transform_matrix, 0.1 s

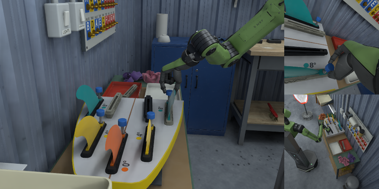R 419 -451 157, 0 -4 -100, 8 -100 4, 9, tips 9 30 125, 21 64 125, 7 44 72, -10 41 64. Base. Camera 1128 84 485, -67 -64 -36, -70 72 1
matrix: 0.997 0.077 -0.004 0.419 0.077 -0.996 -0.042 -0.451 -0.007 0.042 -0.999 0.157; gripper: 0.009; thumb: 0.009 0.030 0.125; index: 0.021 0.064 0.125; middle: 0.007 0.044 0.072; ring: -0.010 0.041 0.064
base: 0.000 0.000 0.000

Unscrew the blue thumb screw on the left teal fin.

matrix: 0.997 0.078 -0.005 0.419 0.078 -0.996 -0.042 -0.452 -0.008 0.041 -0.999 0.157; gripper: 0.000; thumb: 0.007 0.044 0.123; index: 0.024 0.051 0.122; ring: -0.010 0.041 0.065
